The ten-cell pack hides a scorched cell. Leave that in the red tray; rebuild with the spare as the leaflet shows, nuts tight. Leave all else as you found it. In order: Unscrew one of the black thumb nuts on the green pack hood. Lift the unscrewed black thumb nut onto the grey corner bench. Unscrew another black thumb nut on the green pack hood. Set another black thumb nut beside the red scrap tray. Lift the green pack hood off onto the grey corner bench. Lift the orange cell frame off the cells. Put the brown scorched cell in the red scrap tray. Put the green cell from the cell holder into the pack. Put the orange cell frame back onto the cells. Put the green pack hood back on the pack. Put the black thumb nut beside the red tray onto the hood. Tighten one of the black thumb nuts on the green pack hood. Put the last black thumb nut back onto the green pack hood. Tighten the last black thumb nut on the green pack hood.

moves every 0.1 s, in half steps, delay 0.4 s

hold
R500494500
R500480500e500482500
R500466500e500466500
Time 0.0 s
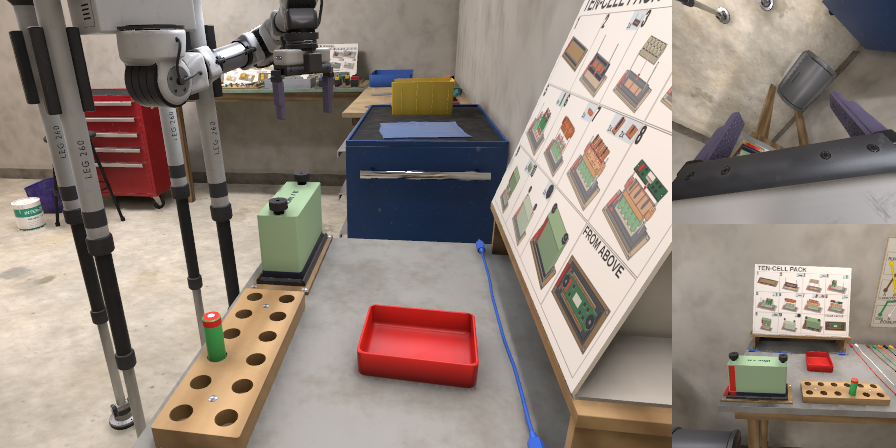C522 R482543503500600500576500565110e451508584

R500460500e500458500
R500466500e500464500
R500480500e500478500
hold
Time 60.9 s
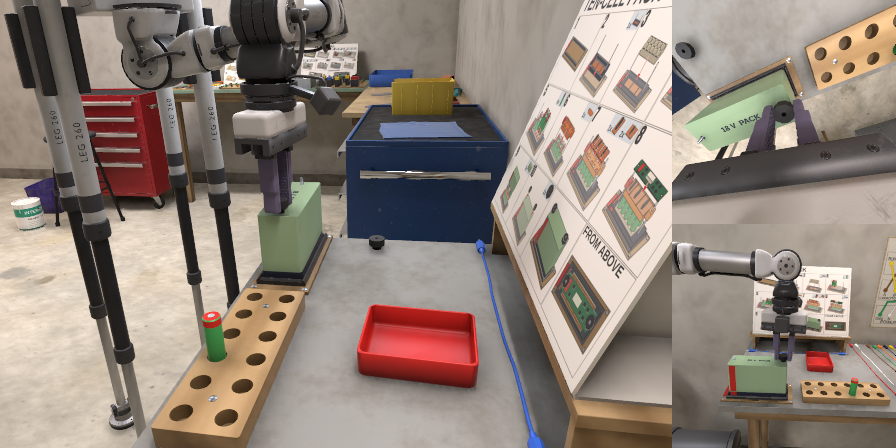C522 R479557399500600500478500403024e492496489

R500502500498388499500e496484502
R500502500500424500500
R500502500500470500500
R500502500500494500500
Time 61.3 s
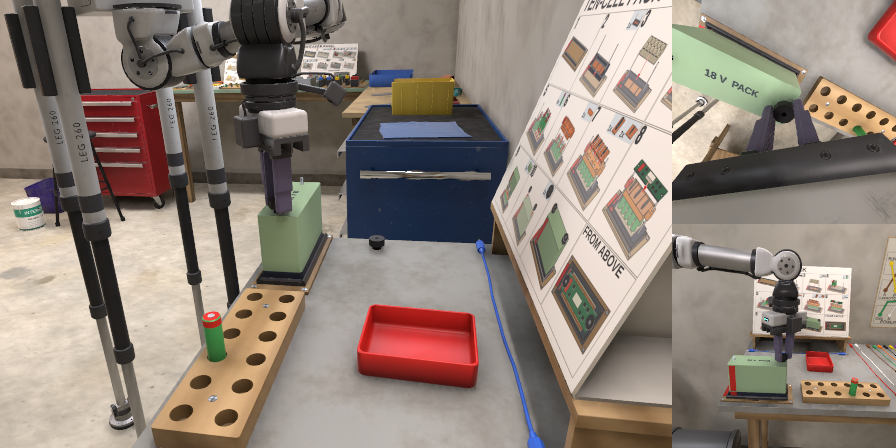C522 R479557399500600500560500420024e491492489

hold
R500502500500500500510
R500502500500500500509
hold
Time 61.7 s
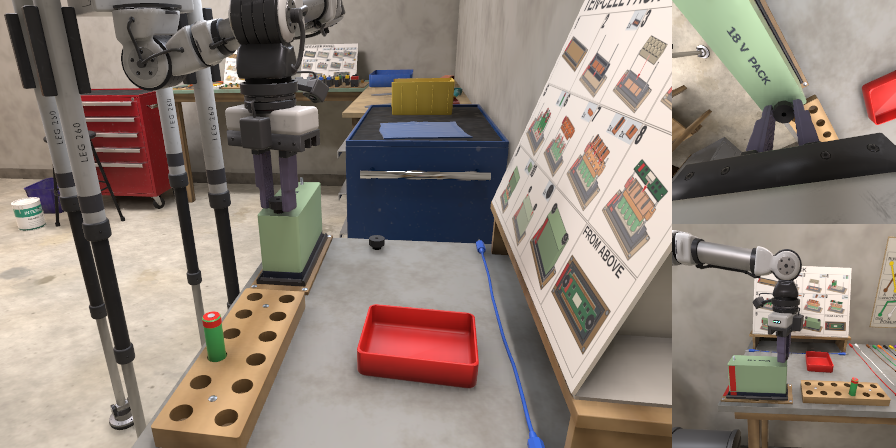C522 R479557399500600500589500454024e491489489

R500500500500502500500
R500500500500504500500
R500500500500538500500
R500500500500582500500
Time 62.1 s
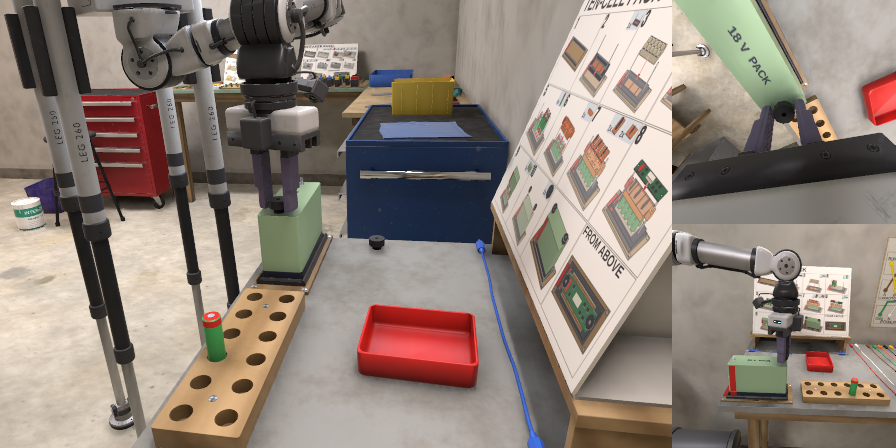C522 R479557399500600500589500455028e491489489

R500500500500606500500
R500500500500612500500
R500500500500612500500
R501500498500610500500
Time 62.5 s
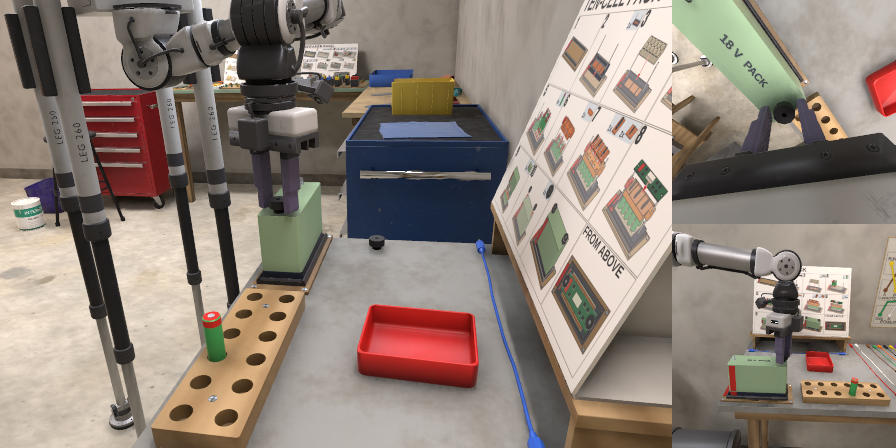C522 R479557399500600500578500438033e491490489

R502500501500610500500
R500500500500612500500
R500500500500612500500e504522501
R500500500500612500500
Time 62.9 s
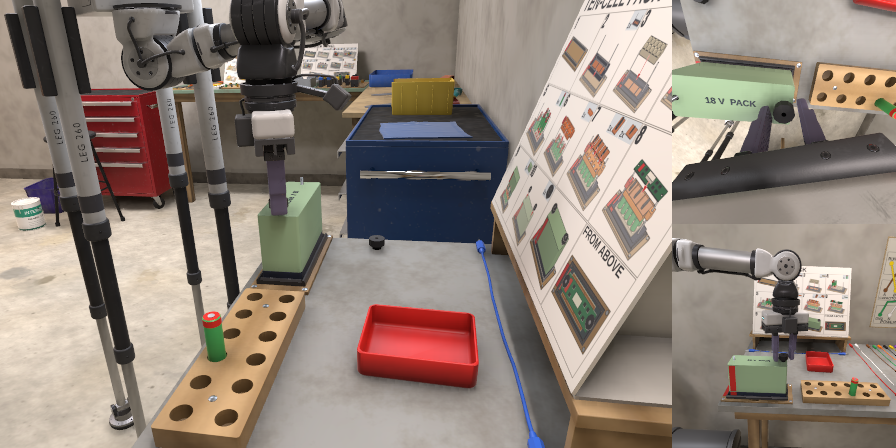C522 R479557399500600500507500400033e492494489

R500500500500612500500
R500500500500610500500
R500500500500610500500
R500500500500612500500
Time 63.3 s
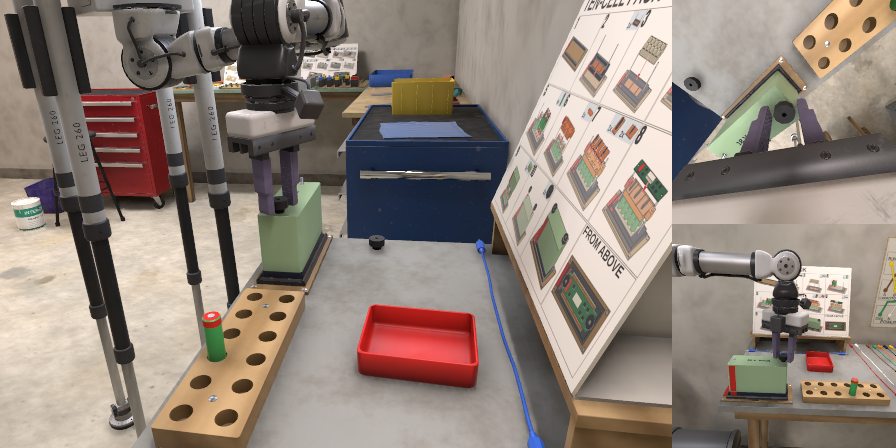C522 R480557399500600500430500428033e493498489

R500500500500612500500
R500500500500612500500
R500500500500612500500
R500502500500610500500
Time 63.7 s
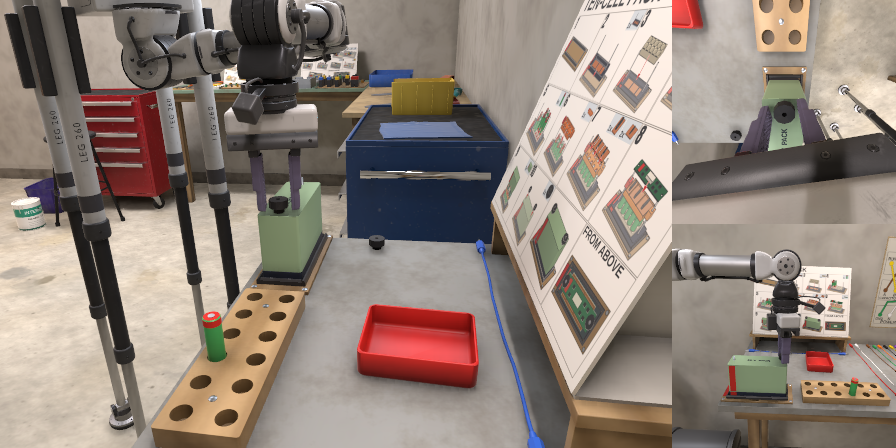C522 R480557399500600500400500503033e493501489

R500500500500610500500
R500500500500612500500
R500500500500612500500e501516498
R500500500500612500500
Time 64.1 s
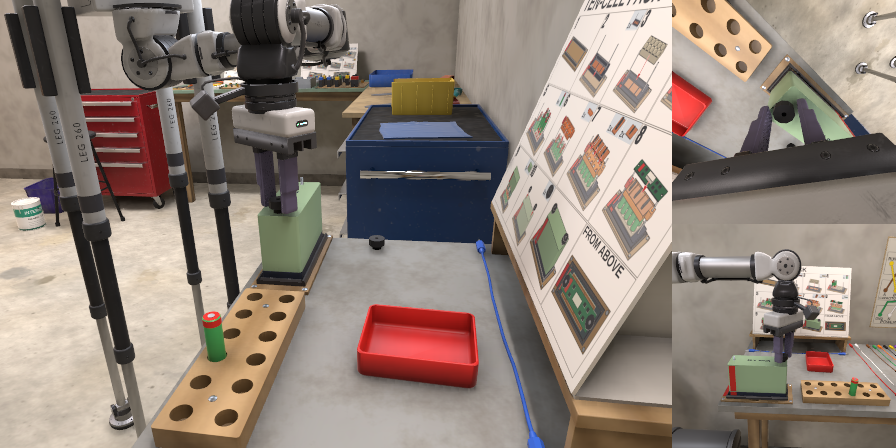C522 R480557399500600500436500577033e493503489

R500500500500612500500
R500500500500608500500
R500500500500574500500
hold
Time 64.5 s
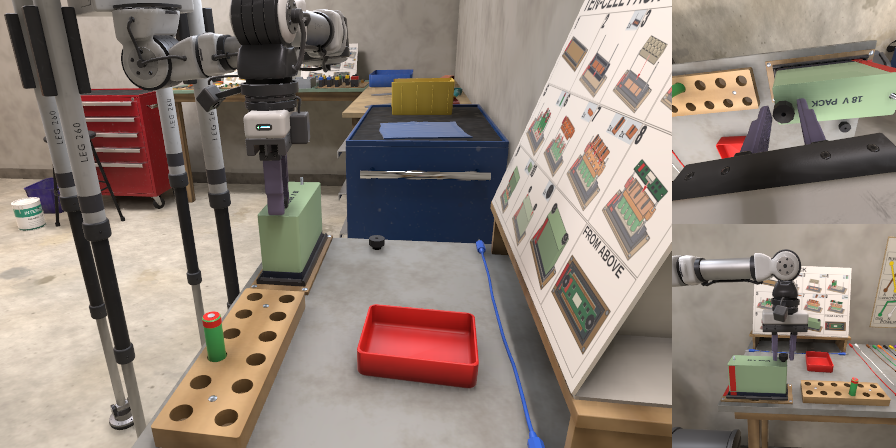C522 R480557399500600500514500599033e494505489

hold
R500500500501500498500
R500500500500500500488
R500500500500500500500
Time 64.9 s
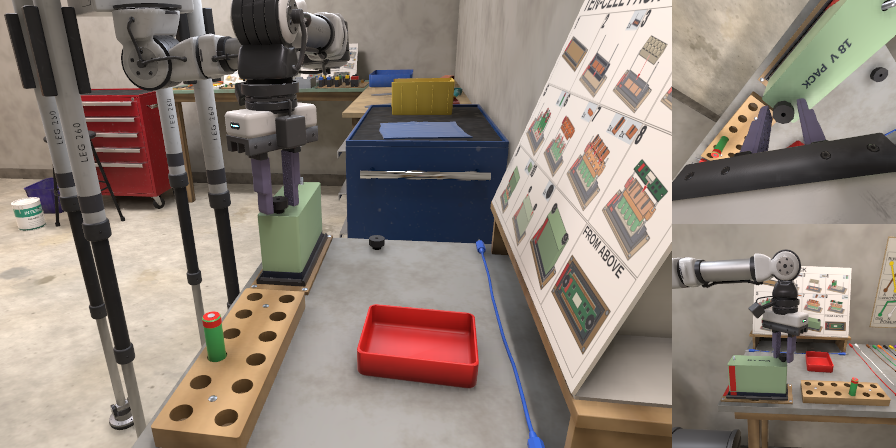C522 R480557399500600500571500571033e494507489

hold
hold
R500500500500496500500
R500500500500462500500
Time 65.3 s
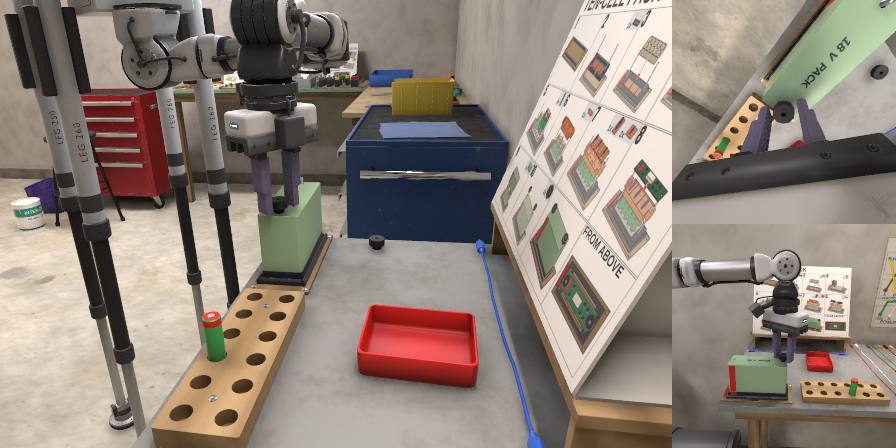C522 R480557399500600500571500571033e494507488

R500500500500418500500
R500500500500396500500
R500500500500390500500
R500500500500388500500
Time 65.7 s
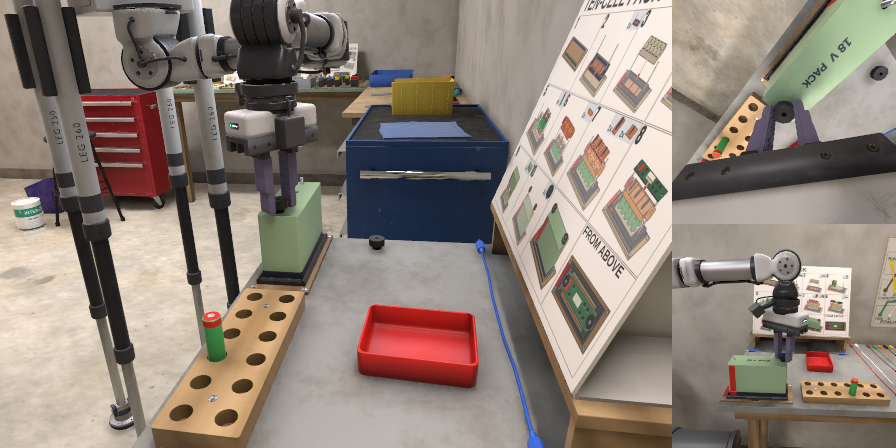C522 R480557399500600500568500574024e494507488

R500500500500388500500e500500500
R500500500500388500500
R498500499500388500500
R498500499498390499500
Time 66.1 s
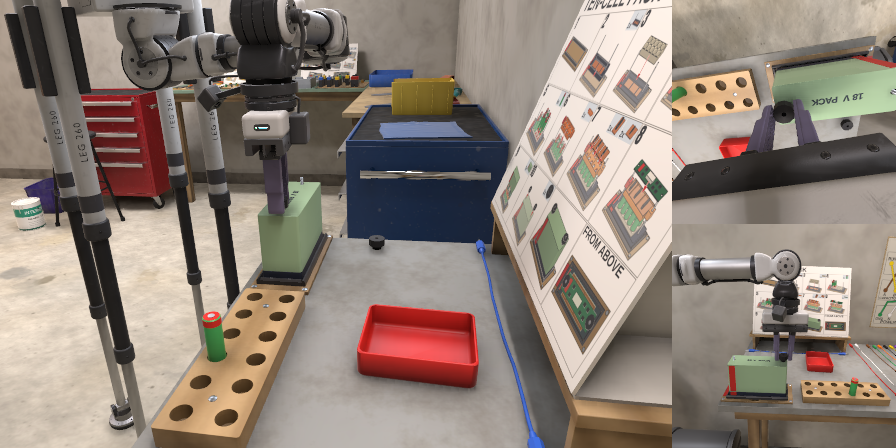C522 R480557399500600500497500600024e494505488

R498500499498390499500
R500500500500388500500
R500500500499388502500
R500500500498388499500
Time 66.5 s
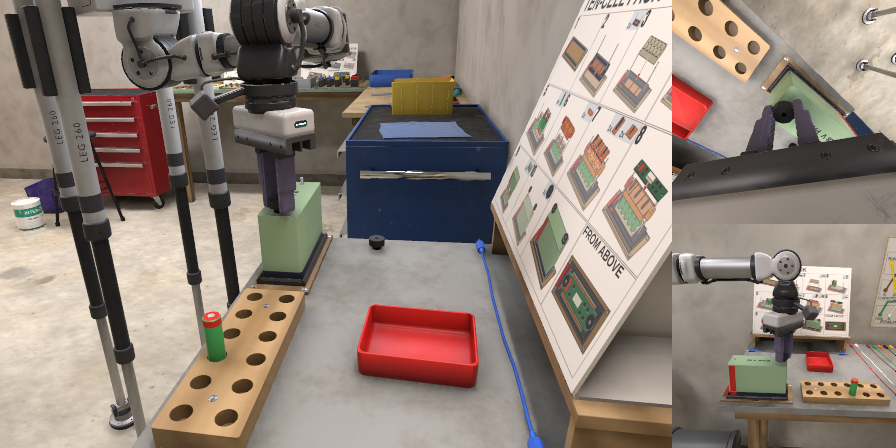C522 R480557399500600500424500564024e494504488

R500500500500388500500
R501500498500388500500
R501500498500390500500
R500500500500390500500
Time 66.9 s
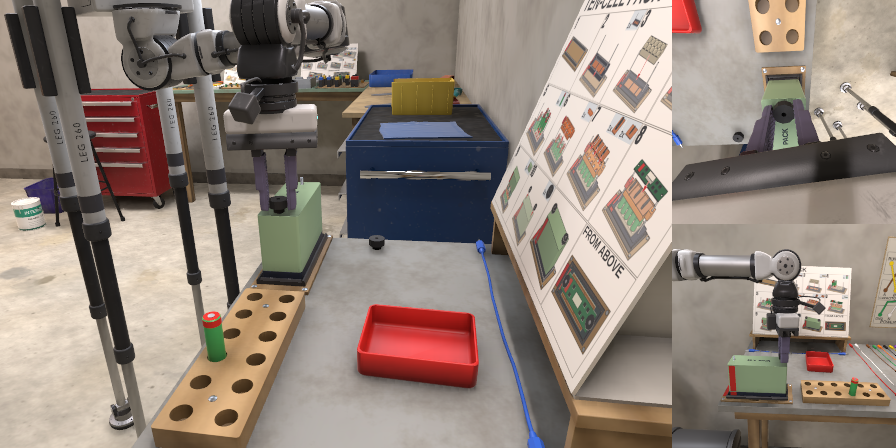C522 R479557399500600500401500487024e493501489

R500500500500388500500e499492502
R500500500500388500500
R500500500500388500500
R500500500500388500500
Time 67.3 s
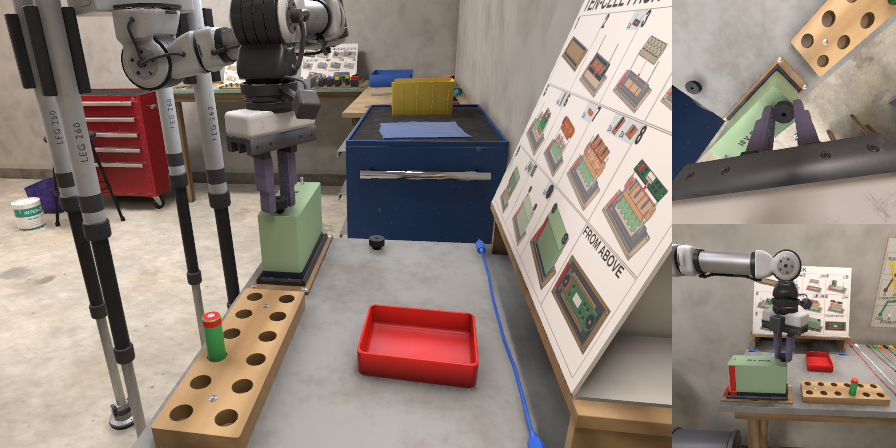C522 R479557399500600500443500418024e493498489

R500502500500388500500
R500502500500390500500
R500502500500392500500
R500502500500426500500
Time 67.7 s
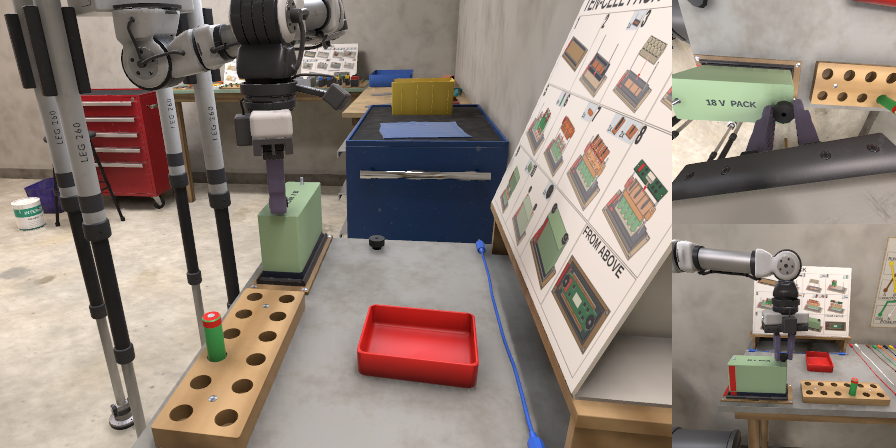C522 R479557399500600500524500403024e492495489

R500502500500470500500
hold
hold
R500502500500500500509
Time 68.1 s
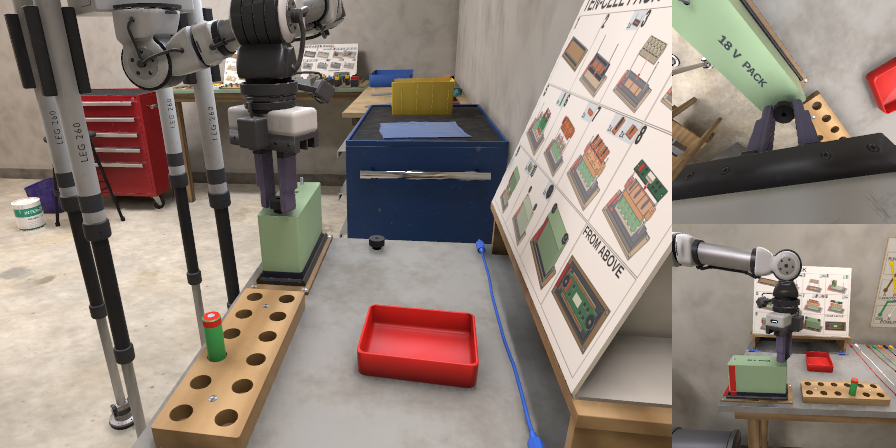C522 R479557399500600500586500449024e491490489

hold
R500502500500502500500
hold
R500498500500518500500
R500498500500560500500
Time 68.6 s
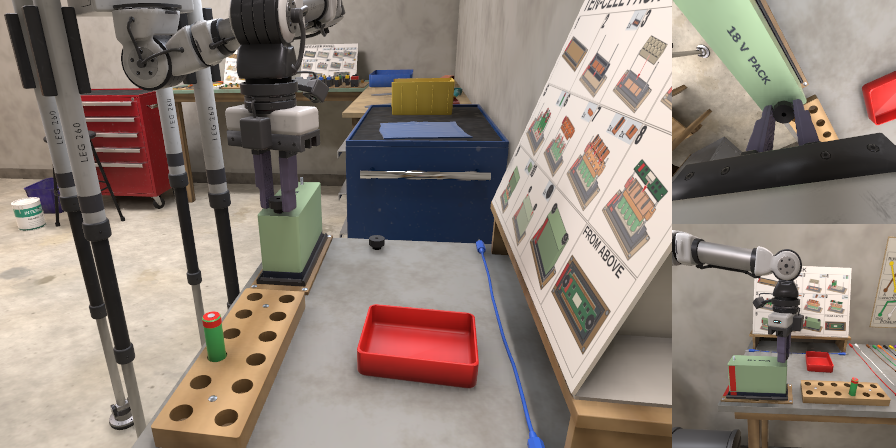C522 R479557399500600500589500455024e491489489

R500500500500596500500
R500500500500610500500
R500500500500612500500e506526502
R500500500500612500500
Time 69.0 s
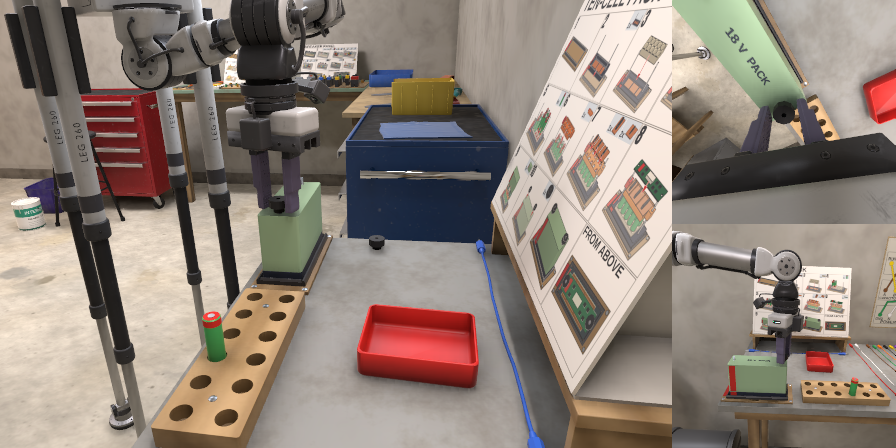C522 R479557399500600500586500450033e491490489

R500500500500610500500
R500500500500610500500
R500500500498612499500
R500500500498612499500
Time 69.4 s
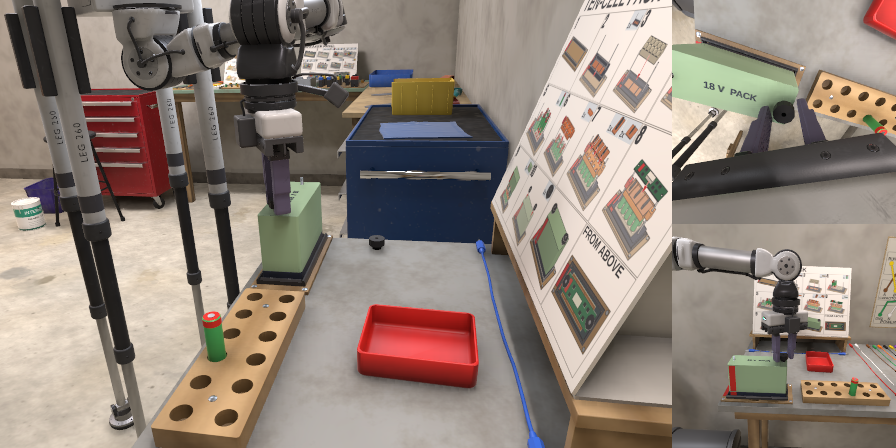C522 R479557399500600500527500404033e492494489

R500500500500612500500
R500500500500612500500
R500500500501610498500
R500500500501610498500
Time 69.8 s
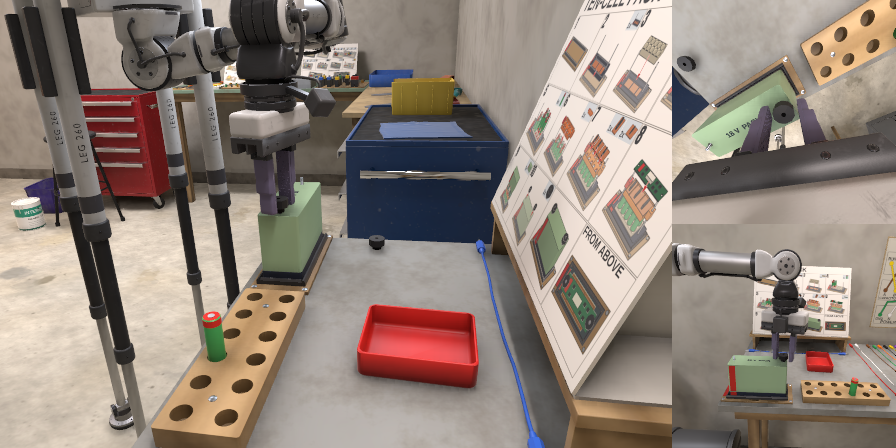C522 R479557399500600500447500415033e493498489

R500500500500612500500
R500500500500612500500
R500500500500612500500e503520500
R500500500500612500500
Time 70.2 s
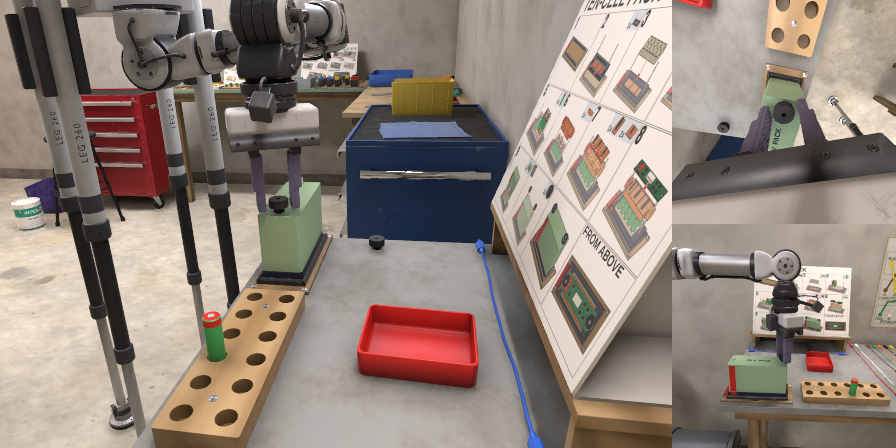C522 R479557399500600500401500483033e493500489

R500500500500610500500
R500500500501610498500
R500500500501612498500
R500500500500612500500
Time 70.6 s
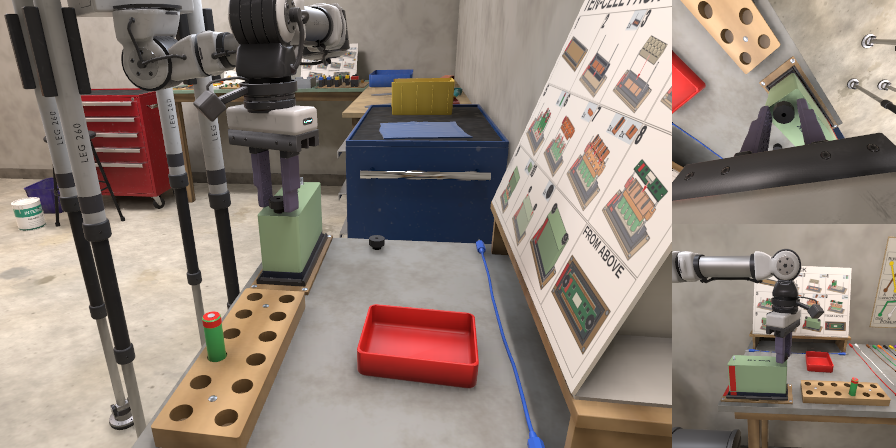C522 R479557399500600500422500562033e494503489

R500500500502612501500
R500500500501612498500
R500500500500594500500
R500500500500550500500
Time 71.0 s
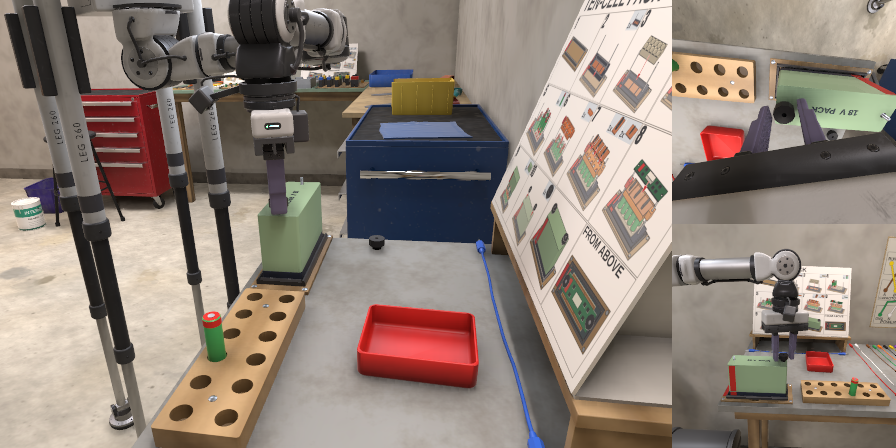C522 R479557399500600500483500599033e494505489

R500500500500514500500
hold
hold
R500500500500500500488
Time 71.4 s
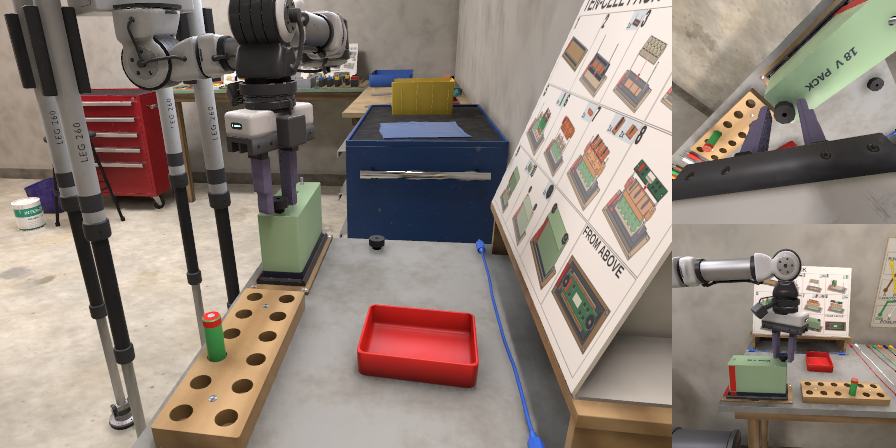C522 R479557399500600500566500575033e494506488

hold
hold
hold
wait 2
R500500500500482500500
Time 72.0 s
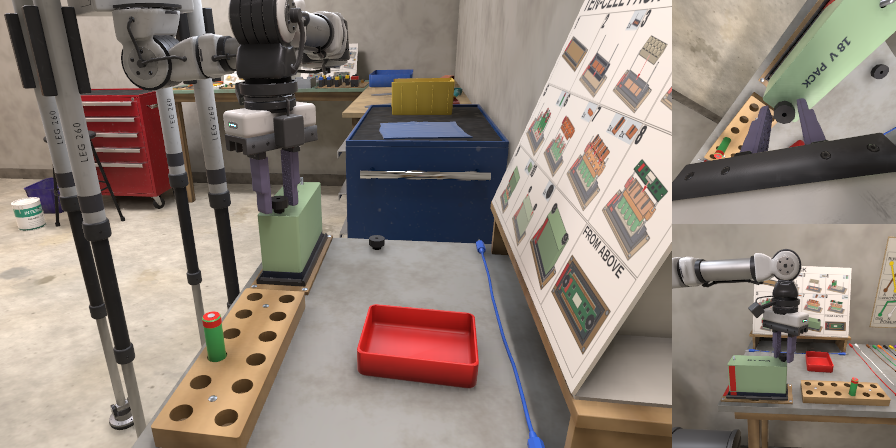C522 R479557399500600500571500570033e494506488

R500500500500436500500
R500500500500398500500e500500500
R500500500500384500500
R500500500500382500500
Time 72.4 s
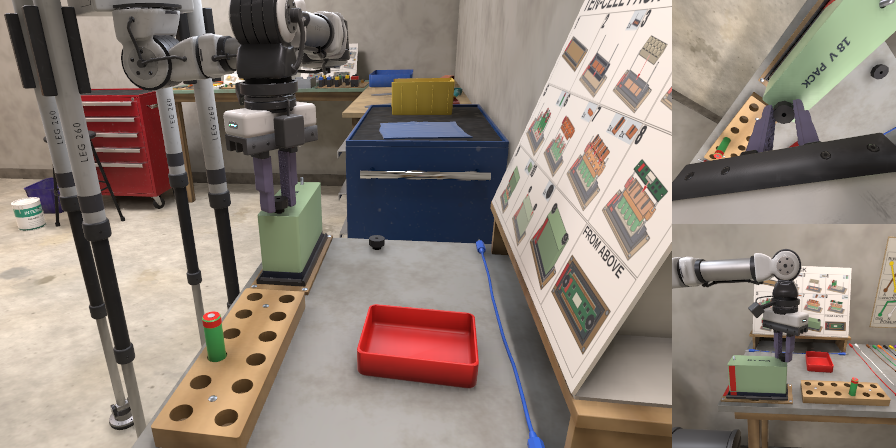C522 R479557399500600500570500571024e494506488

R500500500500380500500
R500500500500380500500
R500500500500382500500
R500500500500382500500
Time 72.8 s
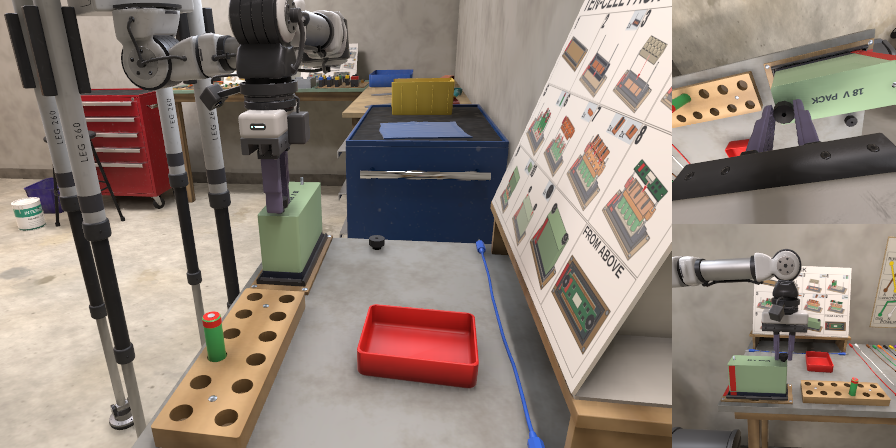C522 R479557399500600500503500600024e494506488

R500500500500380500500
R500500500500380500500
R500500500498382499500
R500500500498382499500e499492502
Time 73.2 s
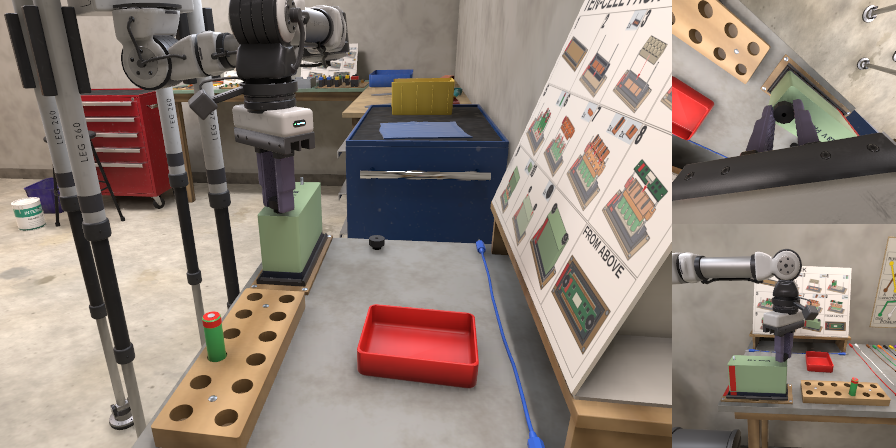C522 R479557399500600500424500565024e493503488

R500500500500380500500
R500500500500380500500
R500500500498382499500
R500500500500382500500
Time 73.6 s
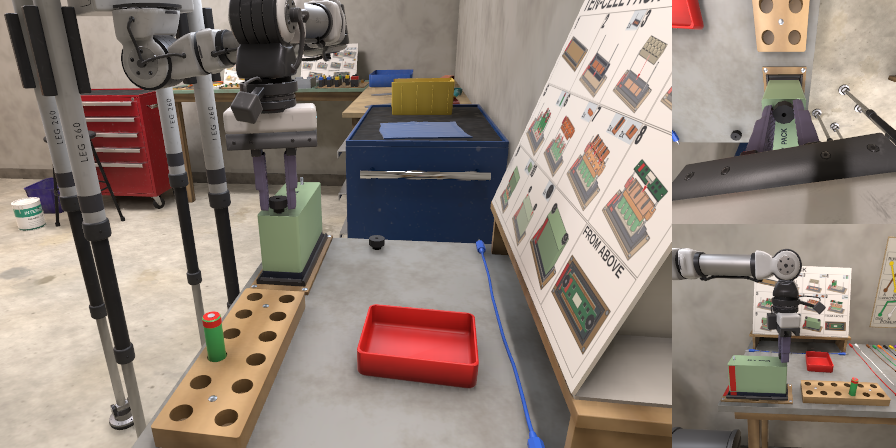C522 R479557399500600500402500482024e493500489

R500500500500380500500
R498500499500380500500
R500500500500382500500e497488500
R500500500500400500500
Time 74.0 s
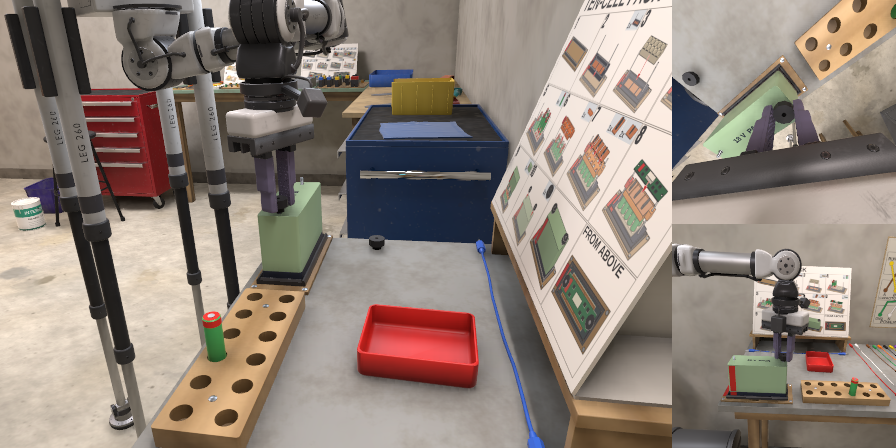C522 R479557399500600500452500412024e493498489

R500496500500446500500
R500494500500484500500
hold
hold
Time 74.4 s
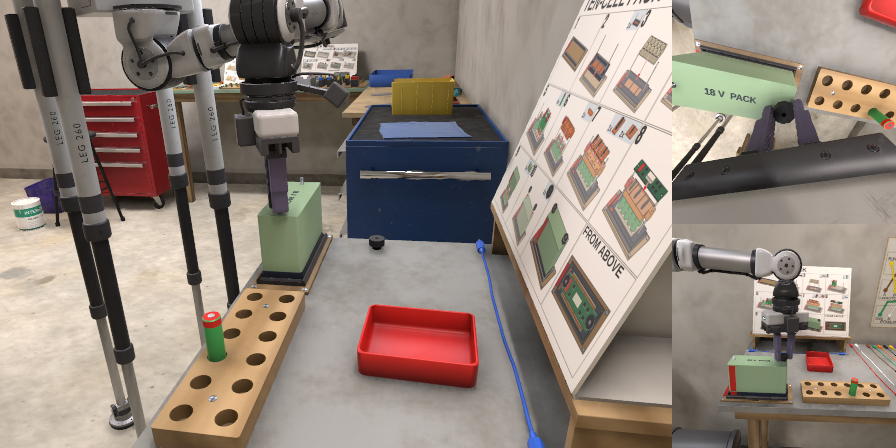C522 R479557399500600500537500407024e492494489

hold
R500488500
R501474498
R507464491500506500500
R516464479500514500500
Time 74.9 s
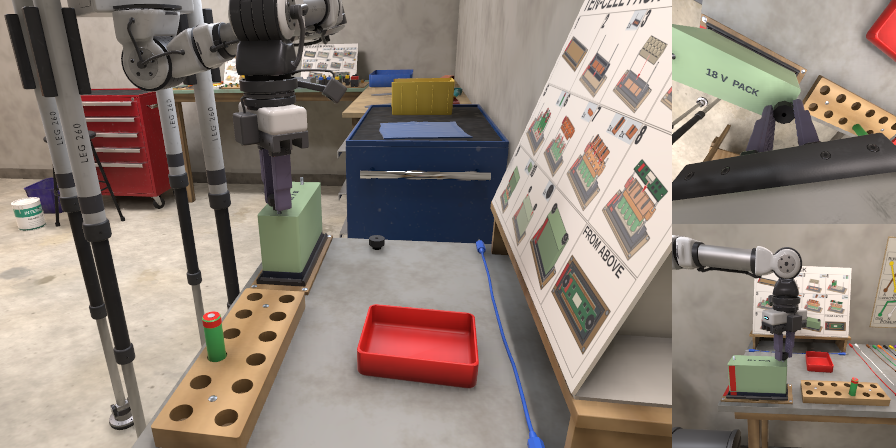C522 R479556399500600500551500414024e492493489

R533478457500524500500
R551498438500532500500
R557524430498538499500
R554544433498544499500
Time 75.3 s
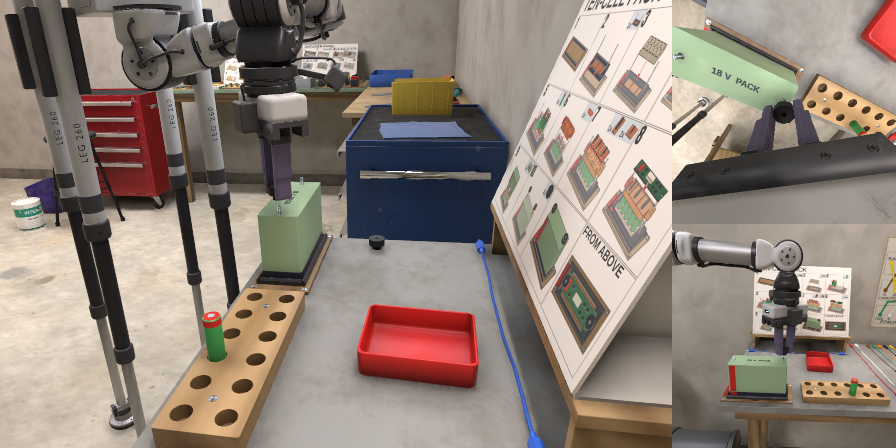C522 R480551398500600500549500413024e491491488

R546564444498546499500
R536582457500546497500
R525594471500544497500
R516596479498540499500
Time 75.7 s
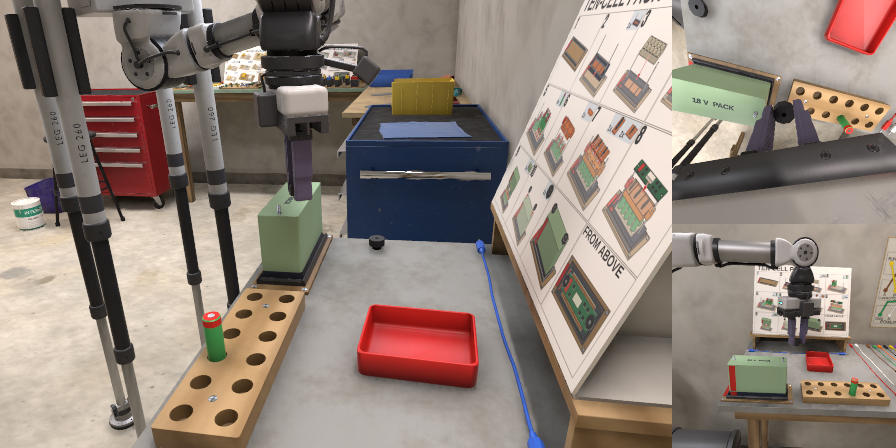C522 R489550386499600500528501404024e488494477

R509584489498530499500
R504568495498522499500
R501548498500512500500
R500532500500504500500
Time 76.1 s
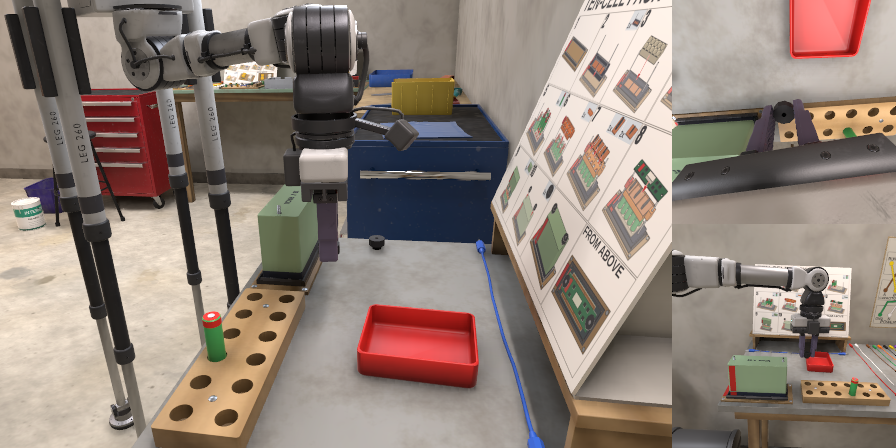C522 R497566377500600501495501400024e486504466

R500518500
R500510500
R500504500
hold
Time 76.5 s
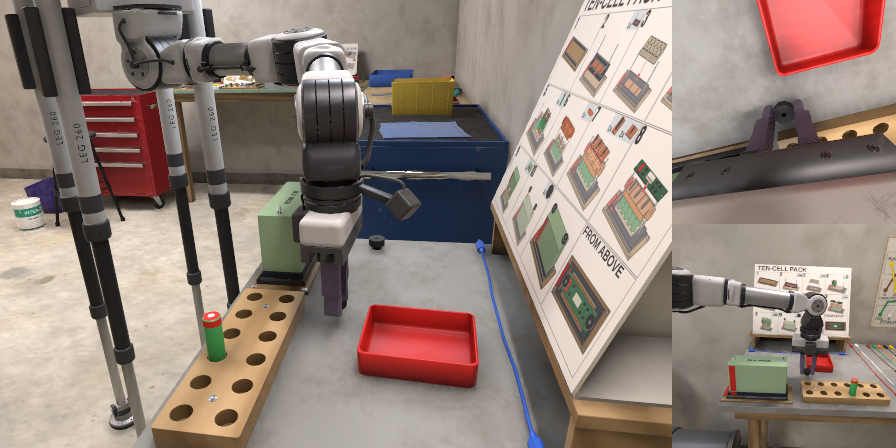C522 R498582375500600500477500403024e485512464

hold
R500502500500500500540
R500502500500500500540
R500502500500500500540
R500502500500500500540
R500500500500500500540
R500500500500500500532
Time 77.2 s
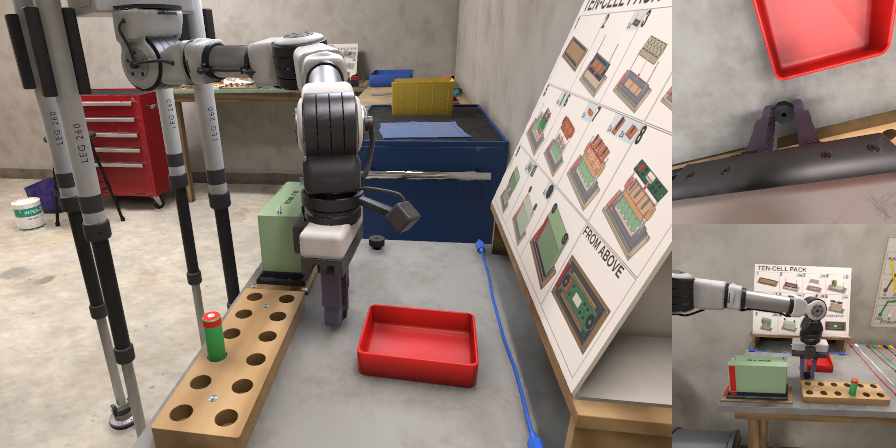C522 R498584375500600500477500403024e485514464

hold
R500500500
hold
hold
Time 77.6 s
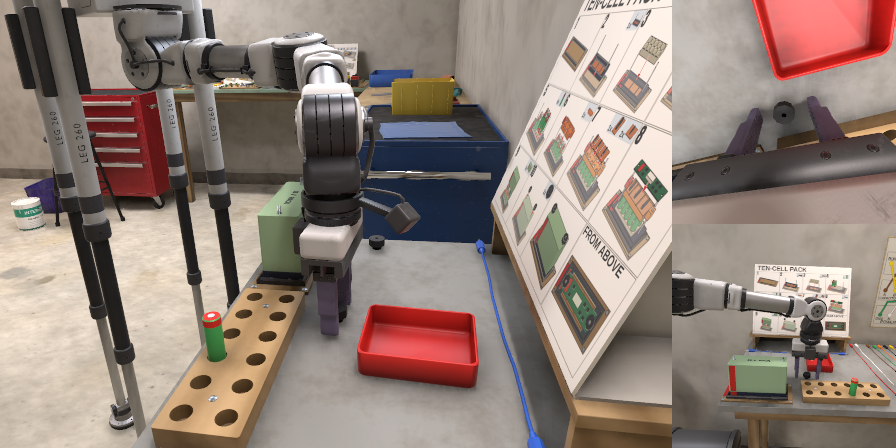C522 R498584375500600500477500403064e485514464

R500492500
R500478500
R500464500500504500500
R500454503500512500500
R497440508500526500500
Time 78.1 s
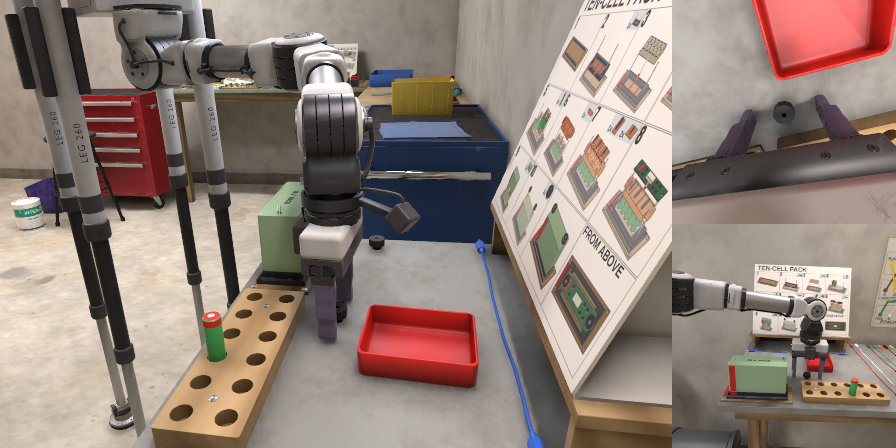C522 R498584375500600500477500403076e485514464

R493424515500544500500
R487416530500560500500
R480418548502570501500
R474430563502576501500
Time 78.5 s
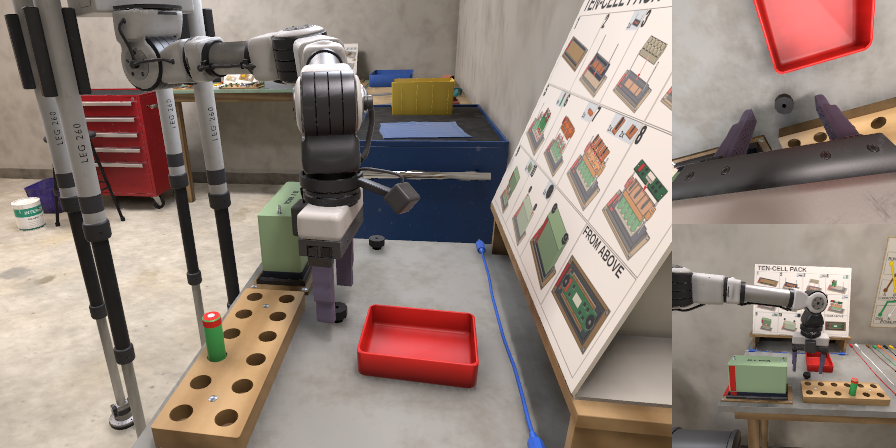C522 R498577375500600500473500404076e485510465

R468446577500580500500
R463464587502582501500
R461476593502580501500e521500587
R462490592502574501500e517506586
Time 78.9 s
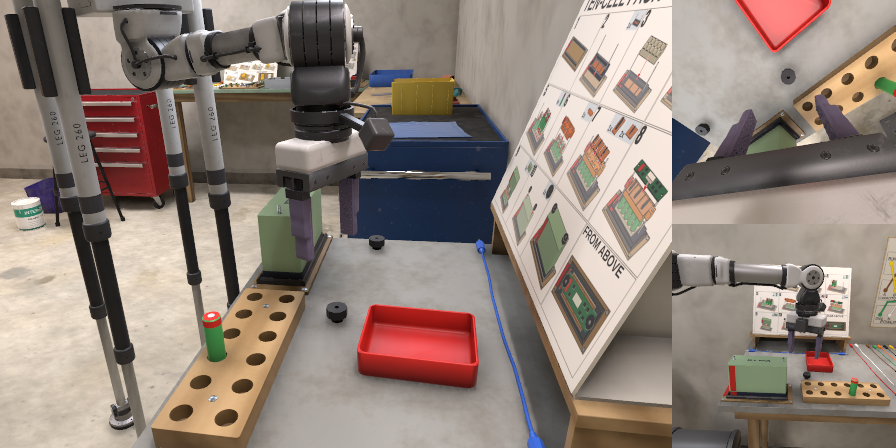C522 R496560382500600500436500423076e488501472

R463504587502564501500
R470516568502550501500
R483528542502534501500
R491540521502520501500
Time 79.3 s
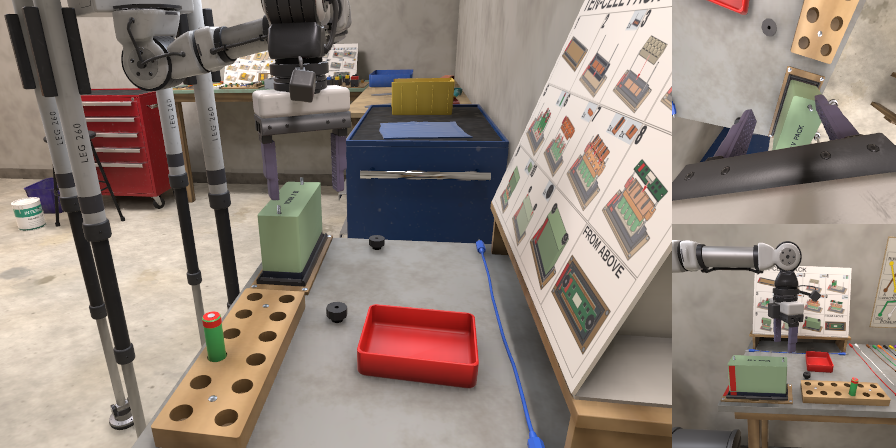C522 R488551400501600500404500473076e493497491

R497548508
R499544502
R500536500
R500526500
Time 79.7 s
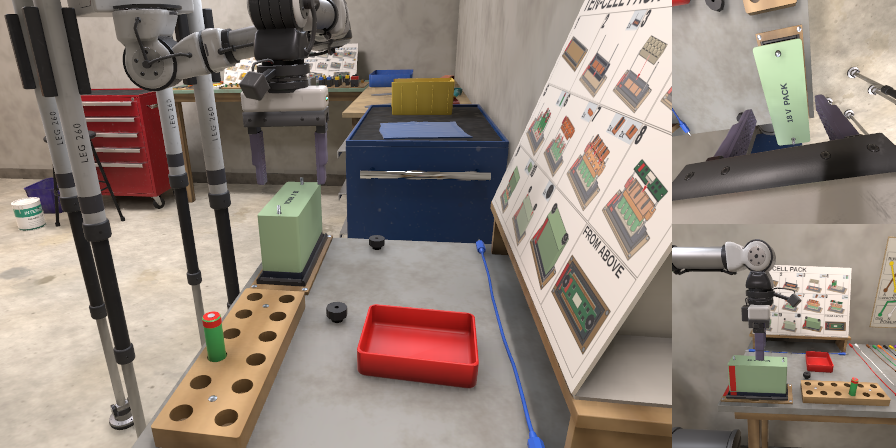C522 R482554415501600500401501512076e495499505

R500516500
R500508500
hold
hold
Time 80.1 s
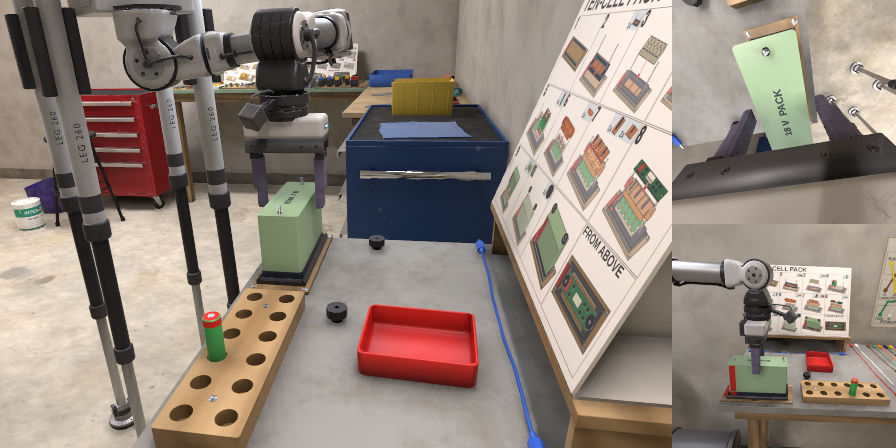C522 R482563416500600500401500515076e495503505

hold
R500500500500500500477
hold
hold
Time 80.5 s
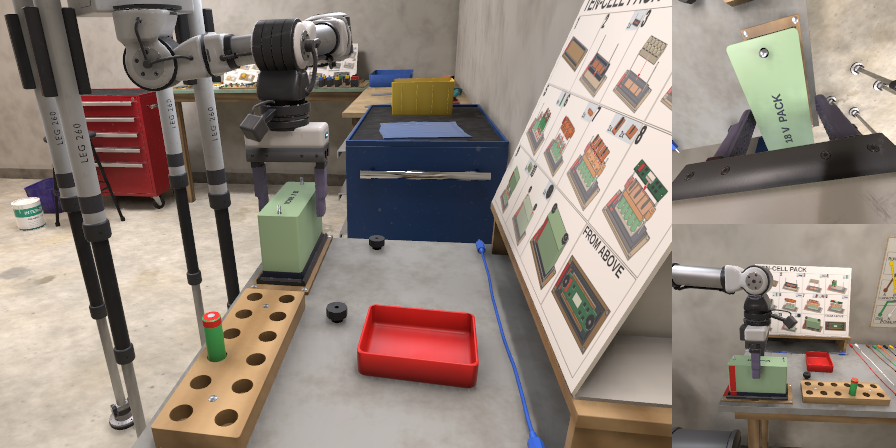C522 R482565416500600500401500515076e496504505

hold
hold
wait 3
R500492500
R500476500
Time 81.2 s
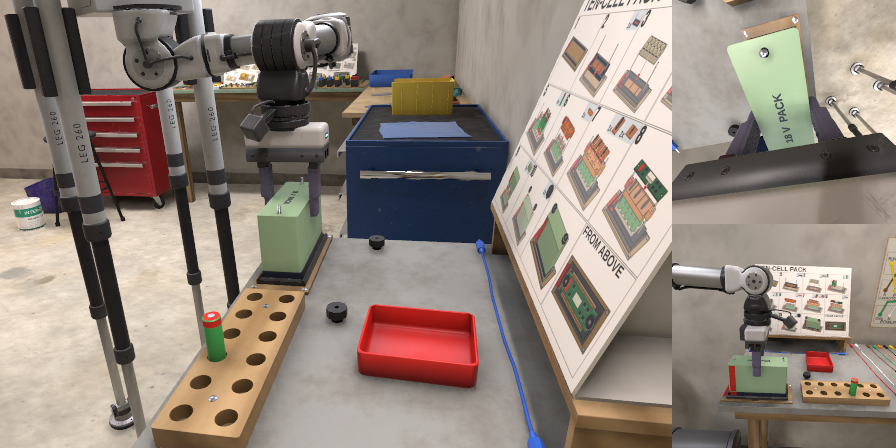C522 R482565416500600500401500515057e496504505

R501454498
R500428500
R500412500
R500408500
R511420499
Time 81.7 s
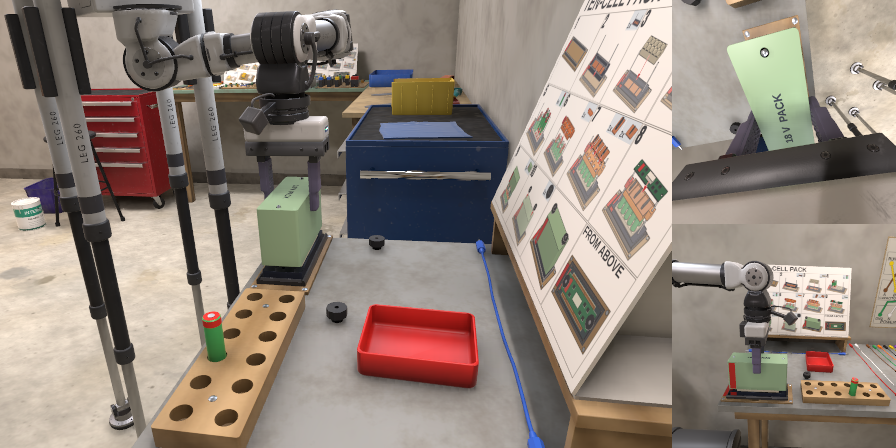C522 R482562416500600500401500515057e495503505

R528438496
R555460492
R581482487
R598500485
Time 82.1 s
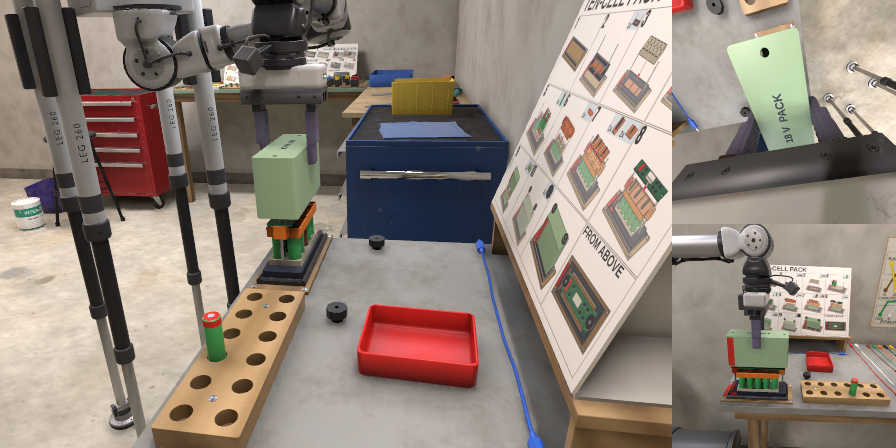C522 R482543416500600500401500515057e494495505

R602510485
R602518485
R599528486498500499500
R594542487
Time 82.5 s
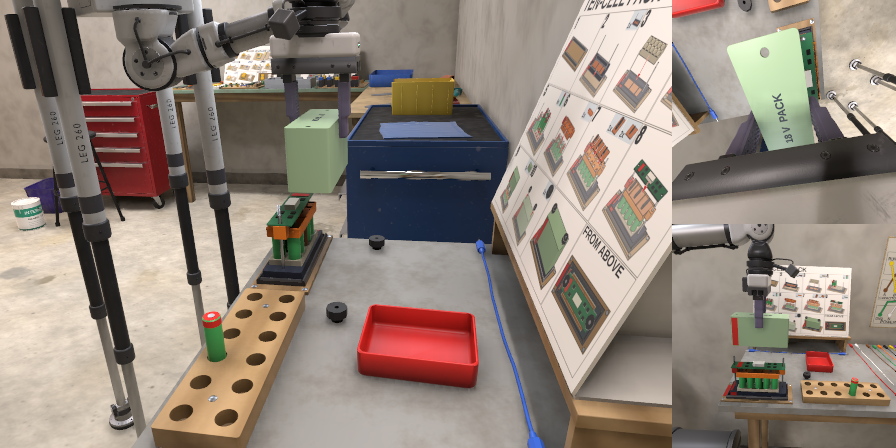C522 R496536413500600501401500515057e493491503

R585556488
R571570489
R557584491
R538590494
